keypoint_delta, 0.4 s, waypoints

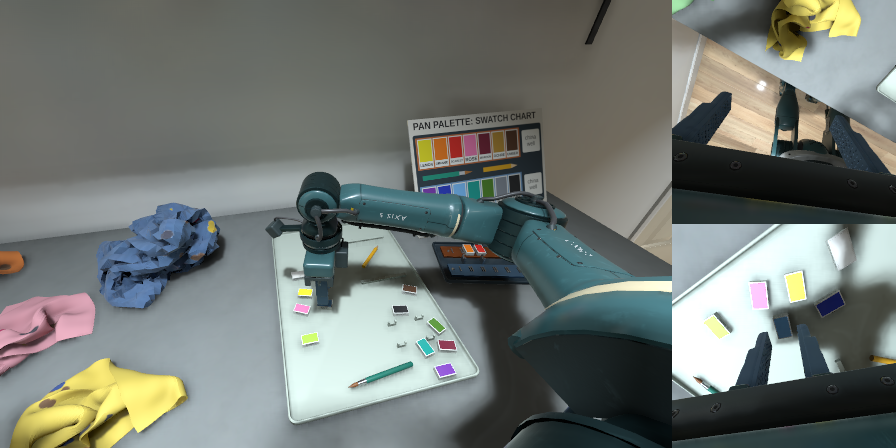R -23 430 373, 1 100 0, 7 0 100, 30. L -309 195 28, 0 100 0, 87 0 50, 110. Base. Head -30 36. Camera 478, 0 59 81, 100 0 0

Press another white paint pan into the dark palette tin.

R501507499499500500499500500 L500500500 B500500500
